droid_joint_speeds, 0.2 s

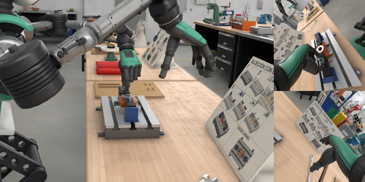R joints 112 90 -73 112 -93 82 -158, 468 -400 259, 0 1 -100, 100 0 0, 96, tips 15 -12 123, 21 106 124, 4 106 125, -13 107 122, -28 104 102. L joints 107 41 -96 95 123 -62 -51, 490 45 109, 0 1 -100, 12 99 1, 16, tips 15 -25 124, 15 -70 126, 6 -43 71, -10 -41 63, -22 -40 56. Torso joints 205. Base. Camera 32 -1099 437, 39 88 -27, 92 -39 4

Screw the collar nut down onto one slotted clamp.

[0.00, -0.02, 0.00, -0.02, 0.00, 0.00, 0.00, 0.00, 0.000, 0.000, 0.000, 0.000, 0.000, 0.000, 0.000, 0.000, 0.000, 0.000, 0.000, 0.000, 0.000, 0.000, 0.000, 0.46, 0.29, -0.48, 0.74, -1.03, 0.89, 2.33, 0.83, -0.001, 0.003, 0.005, 0.000, 0.000, 0.000, 0.000, -0.001, 0.006, 0.000, 0.003, 0.007, 0.004, 0.005, 0.007, -0.002, 0.000, 0.000, 0.00]
